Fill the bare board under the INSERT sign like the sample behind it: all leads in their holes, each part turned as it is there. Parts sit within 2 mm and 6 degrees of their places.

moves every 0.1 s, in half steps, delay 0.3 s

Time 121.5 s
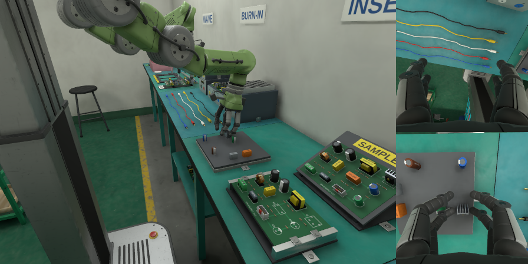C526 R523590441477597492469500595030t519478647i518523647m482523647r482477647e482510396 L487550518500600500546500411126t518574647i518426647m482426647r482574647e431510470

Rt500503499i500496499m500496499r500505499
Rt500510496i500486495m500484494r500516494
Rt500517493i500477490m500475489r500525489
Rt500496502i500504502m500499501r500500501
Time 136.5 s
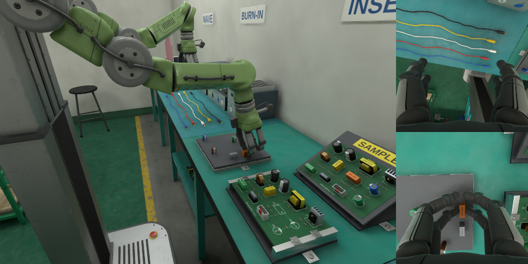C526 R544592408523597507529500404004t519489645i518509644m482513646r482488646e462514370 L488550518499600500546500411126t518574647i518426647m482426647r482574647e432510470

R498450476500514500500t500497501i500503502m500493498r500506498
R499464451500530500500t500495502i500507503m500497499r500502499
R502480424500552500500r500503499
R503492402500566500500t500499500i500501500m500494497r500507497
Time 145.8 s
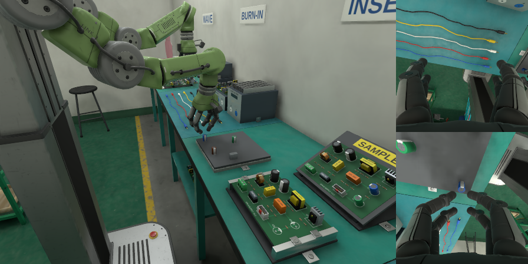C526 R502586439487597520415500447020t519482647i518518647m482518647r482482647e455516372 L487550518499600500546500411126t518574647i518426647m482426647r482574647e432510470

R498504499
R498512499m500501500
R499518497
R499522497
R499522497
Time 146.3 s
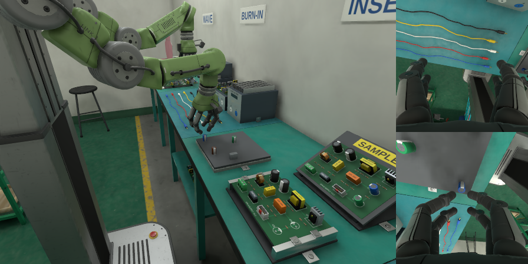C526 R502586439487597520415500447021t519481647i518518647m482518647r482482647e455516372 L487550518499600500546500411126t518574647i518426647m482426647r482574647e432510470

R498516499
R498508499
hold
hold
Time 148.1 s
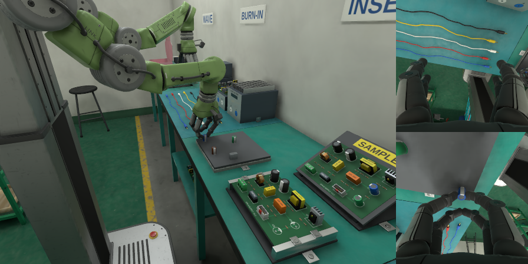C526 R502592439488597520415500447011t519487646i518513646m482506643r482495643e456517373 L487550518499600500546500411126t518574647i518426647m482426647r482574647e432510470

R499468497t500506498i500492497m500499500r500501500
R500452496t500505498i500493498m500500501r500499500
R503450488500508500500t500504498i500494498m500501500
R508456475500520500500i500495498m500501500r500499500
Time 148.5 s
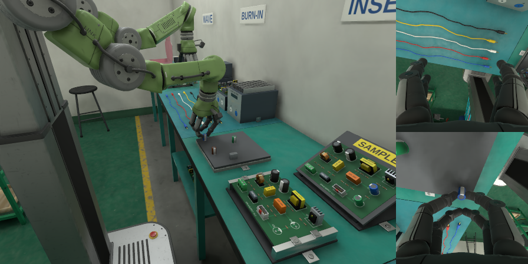C526 R502590439488597520415500447011t519486646i518513646m482507644r482494644e456517373 L488550518499600500546500411126t518574647i518426647m482426647r482574647e432510470

R518472450500538500500t500503499i500496499m500502501r500498501
R528486430500556500500t500505499i500493498m500499500r500501500
R533494417500566500500t500506498i500490497m500496499r500504499
R535496411500570500500i500491497m500497499r500503499
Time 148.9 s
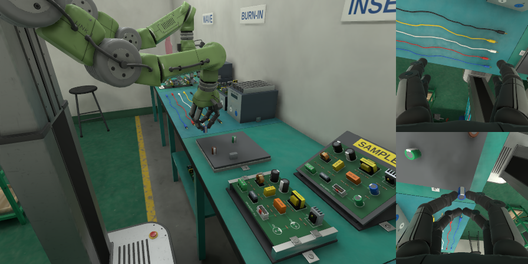C526 R504581436489597521412501453012t519486646i518514646m482508644r482493644e454514370 L487550518499600500546500411126t518574647i518426647m482426647r482574647e432510470

R535498411500572500500t500504499i500494498m500500499r500500499
R537498412500574500500t500503498i500496498m500502500r500498500
R537498412500572500500t500502499i500497499m500503501r500497501
R537498412497572501500i500497499m500503501r500497501
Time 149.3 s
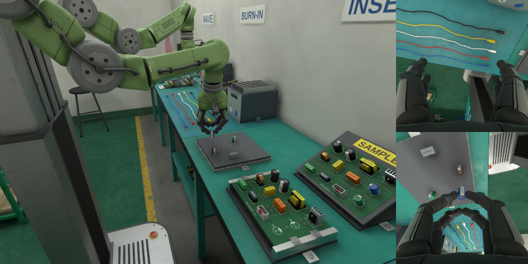C526 R511578420500597525400500498012t519486646i518514646m482507644r482493644e446515363 L487550518500600500546500411126t518574647i518426647m482426647r482574647e432510470

R537500412497572501500t500505499i500493498m500499500r500501500
R538498413498574499500t500507498i500490496m500495498r500505498
R538498413498574499500m500494498r500506498
R538498413498572499500m500497499r500503499
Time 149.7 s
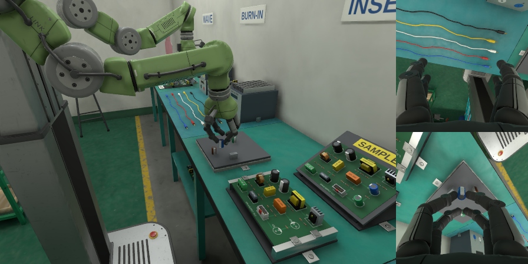C526 R521578398513597520417500556013t519486646i518514647m482510645r482491645e439516360 L487550518500600500546500411126t518574647i518426647m482426647r482574647e432510470

R538498413498572499500t500505498i500493498m500500501r500500501
R538498413497572501500t500504499i500495499m500502501r500498501
R538498413497572501500t500503499i500496499m500502501r500498501
R538498413498572499500t500502499i500496499m500503501r500497501
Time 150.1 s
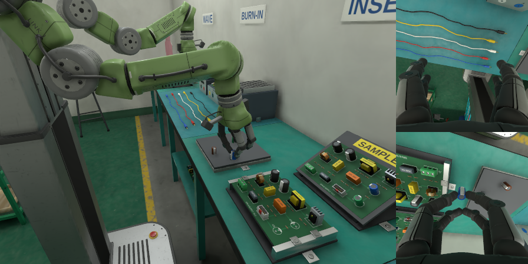C526 R530578380522597511458499591012t519486647i518514646m482507644r482493644e440517361 L487550518500600500546500411126t518574647i518426647m482426647r482574647e432510470

R538496413498574499500i500497499
R538496413498574499500m500503501r500497501
R538496413498572499500t500502499i500498499
R538498413499572502500
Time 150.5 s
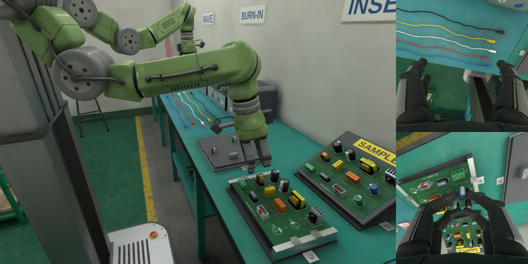C526 R538577360524597498512500599013t519486647i518514647m482510646r482491645e447518362 L488550518500600500546500411126t518574647i518426647m482426647r482574647e432510470

R539498416499570502500i500497499
R536500421498566499500t500503499i500494498m500498499r500502499
R527514439498550499500t500504499i500493498m500496499r500504499
R517526461498532499500
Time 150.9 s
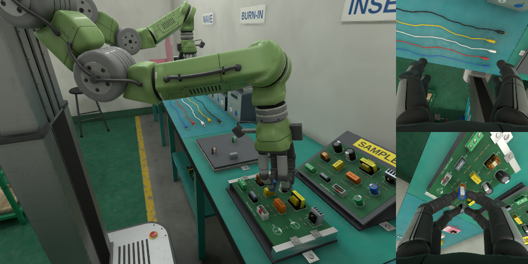C526 R547577341518597486562500579013t519486646i518515647m482512646r482489646e461518359 L487550518500600500546500411126t518574647i518426647m482426647r482574647e432510470

R507534481498516499500m500498499
R499536495i500495498m500501500r500499500
R497526501t500503499i500496498
R497514501t500502499i500497499m500503501r500497501
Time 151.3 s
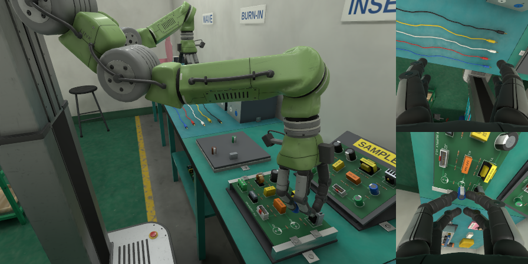C526 R552580330513597480583500555012t519486647i518514647m482509645r482492645e468518357 L488550518499600500546500411126t518574647i518426647m482426647r482574647e431510470

hold
Ri500498500r500498501
Ri500497499r500499500
Ri500496499
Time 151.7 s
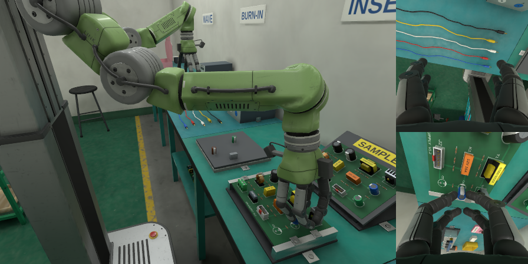C526 R552586330513597479585500553013t519486647i518514647m482510645r482491645e469519357 L487550518500600500546500411126t518574647i518426647m482426647r482574647e431510470

Rr500501500
Rt500503499i500495498m500499499r500501499
Ri500494498r500502499
Ri500495498
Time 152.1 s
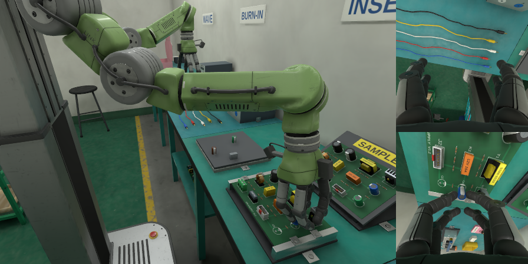C526 R553586329513597479584500554013t519486646i518514647m482511646r482489646e469519357 L488550518499600500546500411126t518574647i518426647m482426647r482574647e431510470

Rt500504499i500494498m500498500r500502500
Ri500493497r500502499
Rt500505498m500498499
Rt500504499i500495498m500499500r500499500
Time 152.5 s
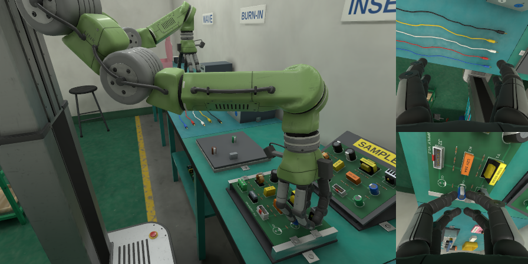C526 R553586329513597479584500554013t519486646i518514647m482510645r482491645e469519357 L488550518499600500546500411126t518574647i518426647m482426647r482574647e431510470

Rt500503499i500496499m500501501r500498501
Ri500496499m500502501
Rt500502499i500497499m500503501r500498501
Ri500497499r500498501
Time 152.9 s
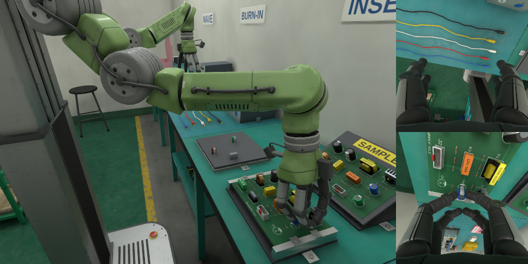C526 R553586329513597479584500554012t519486647i518514646m482508645r482492644e469519357 L488550518499600500546500411126t518574647i518426647m482426647r482574647e431510470

Ri500498499
R499500502500502500500m500502500
R500500500i500497499m500501500
R500500500500502500500t500503499i500495498m500499499r500501499
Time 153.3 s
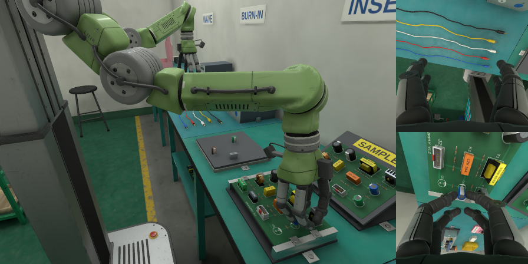C526 R553586329513597479584500554013t519485647i518514647m482511646r482490646e469519357 L488550518499600500546500411126t518574647i518426647m482426647r482574647e431510470

R498502499500502500500t500504499i500493498m500497499r500502499
R498504499m500496499r500503499
R498506499t500505499i500492498m500496499r500503499
R497506501t500505498i500494497m500498499
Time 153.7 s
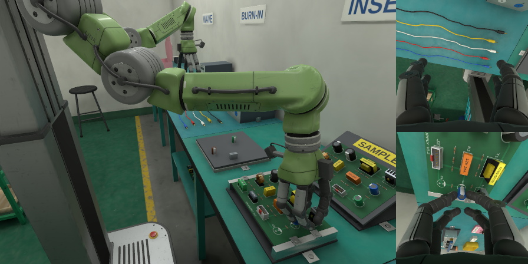C526 R553587330512597479585500552013t519486647i518514646m482511645r482490645e469519357 L488550518499600500546500411126t518574647i518426647m482426647r482574647e431510470

R497508501t500504498i500495498m500501500r500499500
R498506499t500503499i500496499m500502501r500498501
R498502499t500502499i500497499m500503501r500497501
hold
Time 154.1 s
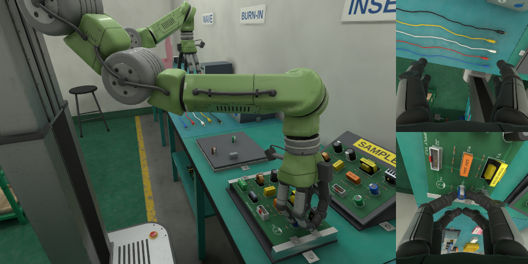C526 R553588330512597479585501552012t519486647i518514646m482508644r482492645e470519357 L488550518499600500546500411126t518574647i518426647m482426647r482574647e431510470

hold
hold
Rt500505499i500494498m500498499r500502499
Ri500493498m500496499r500504499
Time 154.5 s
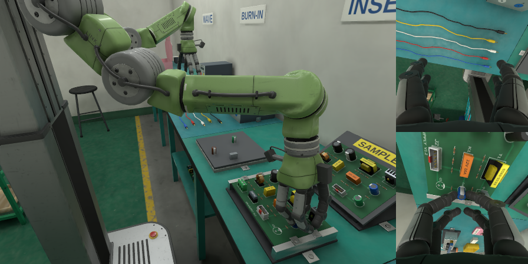C526 R553589329512597479585500552013t519486647i518514646m482511645r482490645e470519357 L488550518499600500546500411126t518574647i518426647m482426647r482574647e431510470

hold
Ri500494498m500499500r500501500
Rt500503499i500496499
Rt500501500i500499500
Rt500499500i500501500m500501500r500499500
Rt500499500i500501500m500502500r500498500
Rt500498500i500502500m500503500r500497500
Rt500497500i500503500m500503500r500497500
Rt500496500i500504500m500504500r500496500
Rm500506501r500493501
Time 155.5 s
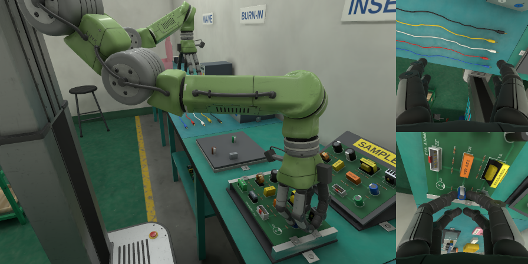C526 R553589329512597479585500552015t519484647i518515647m482509645r482491645e470519357 L488550518499600500546500411126t518574647i518426647m482426647r482574647e432510470

Rt500499499m500506501r500493501
Rm500505501r500495501
Rm500503501r500497501
Rm500502501
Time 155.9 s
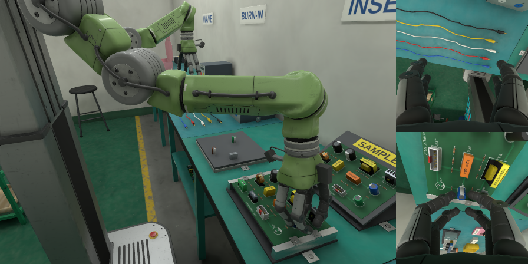C526 R553589329512597479585500552023t519481647i518519647m482515645r482484645e470519357 L488550518499600500546500411126t518574647i518426647m482426647r482574647e431510470

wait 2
R498494499
R499486502
R498470503r500499500
R497462510502500501500
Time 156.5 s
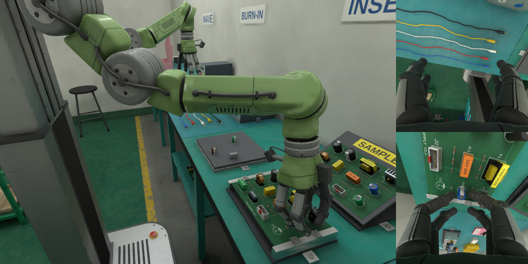C526 R553589329512597479585500552023t519481646i518519647m482519647r482482646e470519357 L488550518499600500546500411126t518574647i518426647m482426647r482574647e431510470

R492468533503498502500
R484480561507496504500
R478490587510492506500
R475498607514492508500
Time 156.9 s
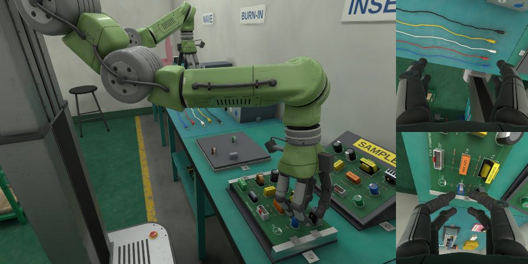C526 R552582333512597480585500553023t519481646i518519647m482519647r482481646e468518358 L488550518499600500546500411126t518574647i518426647m482426647r482574647e431510470

R476502614514492508500
R473502615514490511500
R473502615514490511500
R475502616515492509500
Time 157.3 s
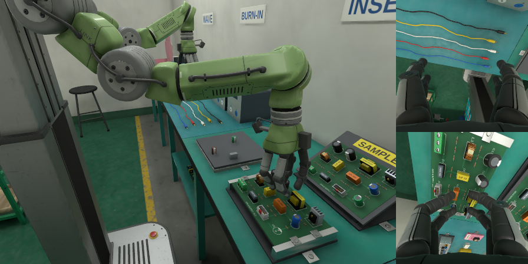C526 R548581351508599488582500557023t519481646i518519647m482519647r482481646e466518361 L487550518499600500546500411126t518574647i518426647m482426647r482574647e431510470

R474502617515492509500
R474502617514490511500
R474502617514490511500
R475502616514492511500
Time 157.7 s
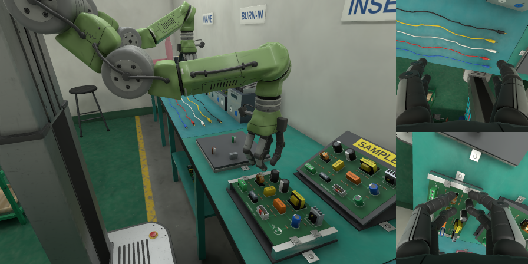C526 R541582380500600499578500563023t519481646i518519647m482519647r482481646e465518366 L488550518499600500546500411126t518574647i518426647m482426647r482574647e432510470

R475500616514492511500
R475500616513490510500
R475502616513490510500
R476504609513492510500
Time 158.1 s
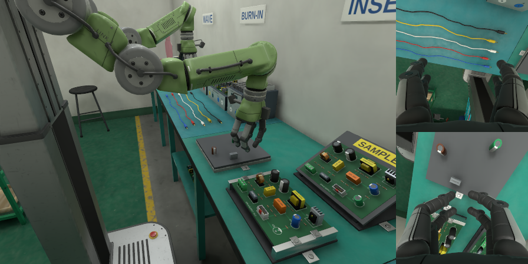C526 R535582405492599507573501568023t519481646i518519647m482519647r482481646e469518372 L488550518499600500546500411126t518574647i518426647m482426647r482574647e431510470

R479510590511494509500
R484514565510496506500
R492512537507498504500
R497508512
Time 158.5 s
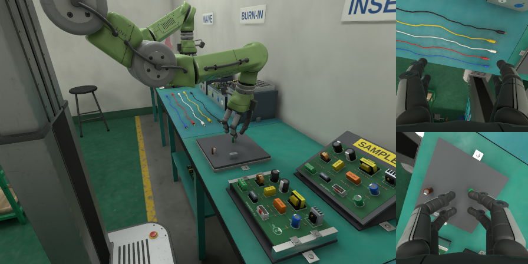C526 R530583426485598513569501572023t519481646i518519647m482519647r482481646e473517378 L488550518499600500546500411126t518574647i518426647m482426647r482574647e431510470

hold
hold
hold
R498502499
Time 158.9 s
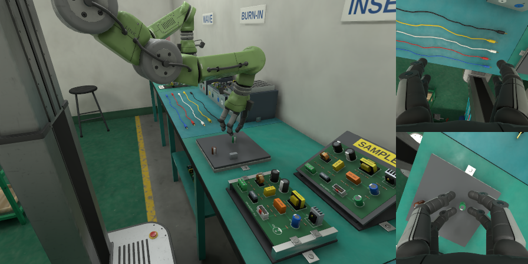C526 R529586434482597516568501573023t519481646i518519647m482519647r482481646e476516382 L487550518499600500546500411126t518574647i518426647m482426647r482574647e431510470

R499506502
R499512502
R500518500
R498524499
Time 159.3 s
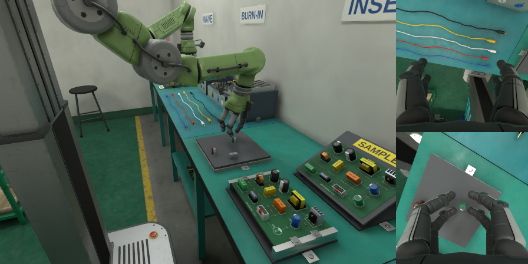C526 R529587434482597516568501573023t519481646i518519647m482519647r482481646e476516382 L487550518500600500546500411126t518574647i518426647m482426647r482574647e431510470

R498522499
R498514499
R499508497
hold
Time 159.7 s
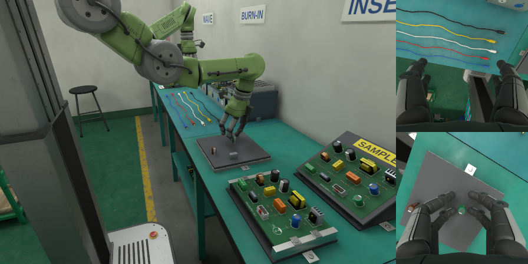C526 R529591434482597516568501573023t519481646i518519647m482519647r482481646e476517382 L488550518499600500546500411126t518574647i518426647m482426647r482574647e431510470

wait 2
R498498499t500504500i500494499m500495500r500504500
hold
Rt500504500i500495500r500504500
Rt500503499i500495498m500495498r500505498
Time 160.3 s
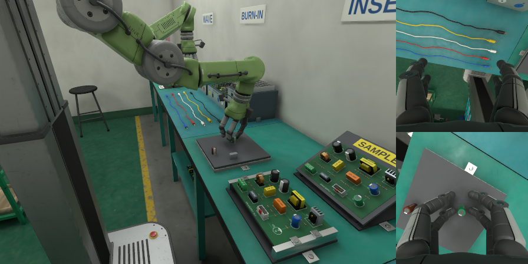C526 R529592434482597516568501573023t519481646i518519647m482519647r482481646e477517382 L487550518499600500546500411126t518574647i518426647m482426647r482574647e431510470

Rt500509496i500486494m500486494r500514494
Rt500515493i500479489m500477489r500523489
Ri500482491m500477489r500523489
Rt500505498i500492497m500482492r500518493
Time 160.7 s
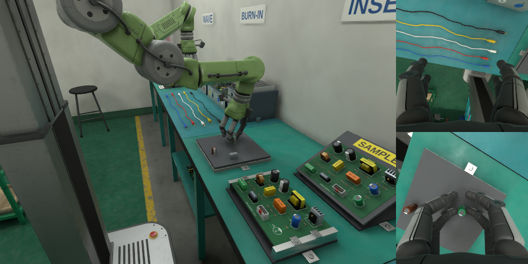C526 R529592434482597516568500573010t519486646i518512645m482514646r482485646e477517383 L487550518499600500546500411126t518574647i518426647m482426647r482574647e431510470

Rt500498501i500502501m500492497r500508497
Rt500494502i500508503m500498499r500502499
Rr500503499
Rt500499500i500502501m500493498r500507498
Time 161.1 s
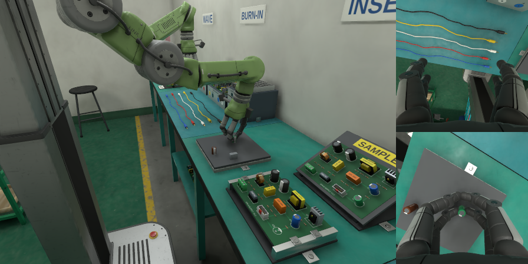C526 R529592434482597516568500573000t519492643i518504642m482512646r482486645e477517383 L487550518499600500546500411126t518574647i518426647m482426647r482574647e431510470

R498496499t500507497i500491496m500485494r500515494
R498490499t500514494i500481490m500476488r500524489
R499476497t500513494i500481490m500475487r500525487
R499458497t500506497i500490495m500479490r500520490
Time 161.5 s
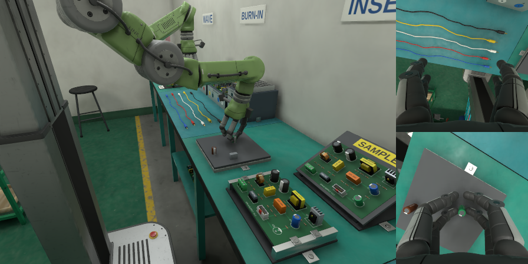C526 R529592434482597516568500573005t519488644i518509644m482513646r482486646e477517383 L487550518499600500546500411126t518574647i518426647m482426647r482574647e431510470

R499450490500496500500t500499500i500500501m500489496r500511496
R499450478500490500500t500493503i500509504m500497500r500502500e498484492
R501462452500480500500i500508503m500497499
R504478420500468500500t500498501i500503501m500494498r500506498
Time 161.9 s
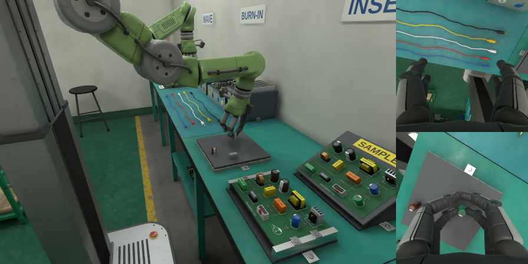C526 R529586434482597516568500573000t519492643i518504642m482513646r482487645e475516382 L488550518499600500546500411126t518574647i518426647m482426647r482574647e431510470

R505492398499458502500t500506497i500492496m500486494r500513494
R508496386499452502500t500510496i500486494m500482492r500518492
R507498383499452502500t500508496m500482491r500518492
R506498382500450500500t500502499i500496498m500486494r500514494
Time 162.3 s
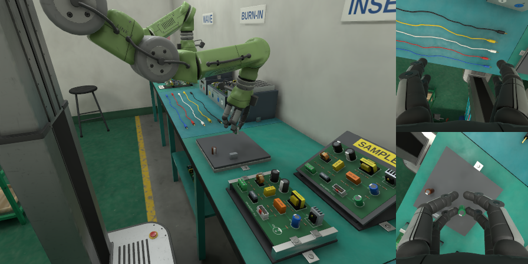C526 R530579421480597513553500585007t519487645i518510644m482513646r482485646e474514376 L487550518500600500546500411126t518574647i518426647m482426647r482574647e431510470

R506498382498450499500t500495502i500507503m500496499r500504499
R506498382497450501500t500494502i500508503m500498499r500503499
R506498382497450501500m500497499r500503499e503478476
R506498382497450501500t500503499i500497498m500490496r500510496
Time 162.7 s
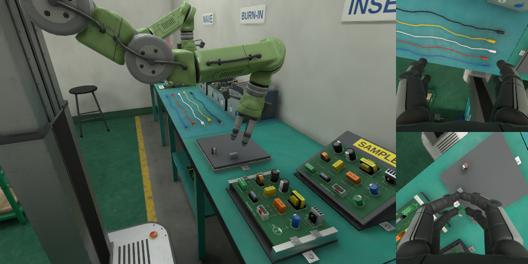C526 R532579396477597506520499598000t519491643i518504642m482513646r482486646e472512369 L488550518499600500546500411126t518574647i518426647m482426647r482574647e431510470

R506498382497450501500t500510496i500487494m500482492r500518492
R507498383498450499500t500516493i500478489m500474486r500526487
R506498382498450499500t500511495i500484492m500475487r500524488
R506496382497450501500t500503499i500495498m500484493r500516494
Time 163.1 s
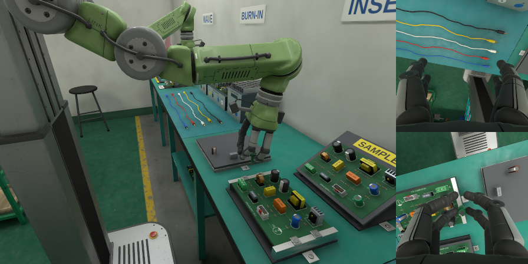C526 R534578371476597497483499599003t519489644i518508643m482513646r482486646e472508364 L487550518500600500546500411126t518574647i518426647m482426647r482574647e431510470

R505498384497450501500t500496501i500505502m500494498r500506498
R505500386498450499500t500494502i500509503m500497499r500502499
R505508403498458499500m500497499r500503499
R505520430498470499500t500501499i500498499m500490496r500510496
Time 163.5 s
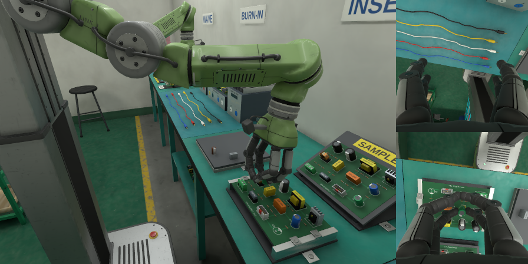C526 R535578346479597488449499586000t519492644i518504642m482513646r482486646e472507359 L488550518500600500546500411126t518574647i518426647m482426647r482574647e431510470

R503532460498482499500t500509496i500487494m500482492r500518492
R500538484t500515493i500479489m500474486r500527487
R498534496t500513495i500483491m500474486r500527487
R497520501t500505498i500493497m500482492r500518492
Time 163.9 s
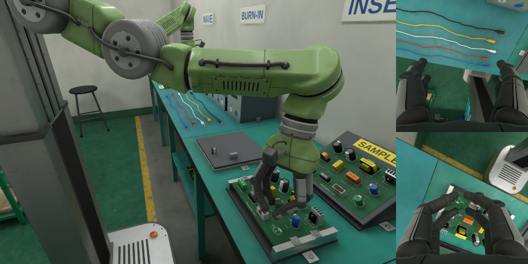C526 R537581327483597483428499569004t519488644i518508643m482513646r482486646e474507355 L487550518500600500546500411126t518574647i518426647m482426647r482574647e432510470

R497508501t500497501i500503502m500492497r500508497
Rt500493502i500509503m500497499r500502499
R498500499i500508503m500497499
Rt500499501i500502501m500494498r500506498
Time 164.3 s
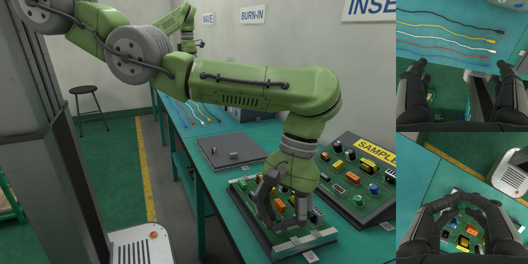C526 R537587326483597482427500568000t519492643i518504642m482513646r482487645e474509355 L488550518499600500546500411126t518574647i518426647m482426647r482574647e431510470

Rt500508497i500490496m500484494r500516494
Rt500516493i500479489m500474487r500526487
Rt500515492i500479488m500472485r500528485
Rt500507496i500489494m500478489r500523489
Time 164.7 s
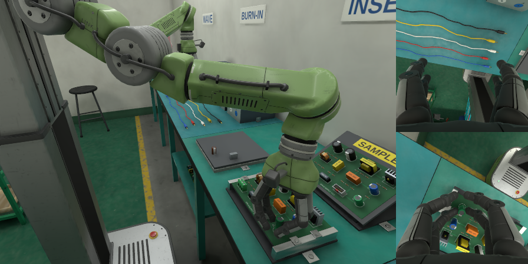C526 R537587326484597482427500568008t519486645i518510645m482513646r482485646e474509355 L487550518499600500546500411126t518574647i518426647m482426647r482574647e431510470

Rt500500499i500499500m500487495r500513495
Rt500493502i500509503m500497499r500503499
Rt500493502i500509503m500498499
Rt500498501i500504501m500494497r500507498
Rt500508497i500490495m500483492r500517493
